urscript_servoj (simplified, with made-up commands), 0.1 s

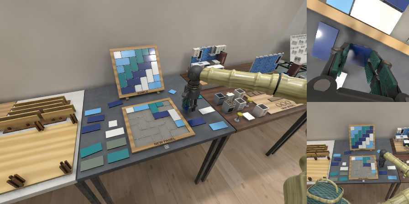R joints 101 61 73 104 -87 -81 -62, 728 -371 57, 0 0 -100, 97 24 0, 47. Torso joints 624. Base. Camera 134 -19 624, 76 -16 -63, -21 -98 0
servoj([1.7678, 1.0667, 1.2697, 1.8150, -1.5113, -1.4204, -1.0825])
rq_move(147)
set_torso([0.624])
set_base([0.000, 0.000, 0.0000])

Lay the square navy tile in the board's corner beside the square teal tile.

servoj([1.7669, 0.9832, 1.2798, 1.7439, -1.4863, -1.4236, -1.0473])
rq_move(169)
set_torso([0.622])
set_base([0.000, 0.000, -0.0003])
